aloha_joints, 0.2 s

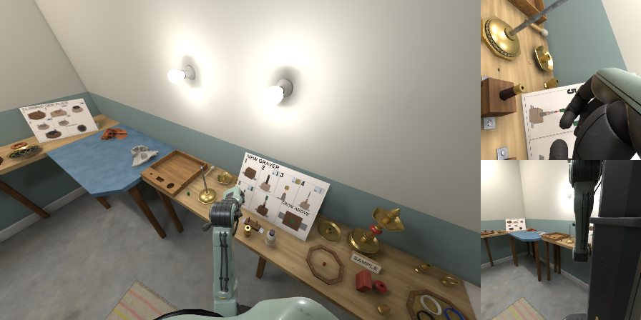R joints 46 5 136 -12 -94 -24, 374 -373 146, -17 -40 -90, 82 -57 10, 7, tips 22 37 129, 24 75 130, 8 52 89, -14 48 80. Torso joints 594. Base. Head -48 40. Camera 87 -63 784, 51 -57 -64, -74 -67 0
[0.794, 0.086, 2.380, -0.209, -1.634, -0.425, 0.06, 0.022, 0.037, 0.129, 0.024, 0.075, 0.130, 0.008, 0.052, 0.089, -0.014, 0.048, 0.080, 0.594, 0.000, 0.000, 0.000, -0.836, 0.699]

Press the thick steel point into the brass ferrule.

[0.855, 0.031, 2.362, -0.271, -1.573, -0.409, 0.07, 0.023, 0.037, 0.128, 0.024, 0.075, 0.130, 0.008, 0.053, 0.089, -0.014, 0.049, 0.080, 0.594, 0.000, 0.000, 0.000, -0.836, 0.699]
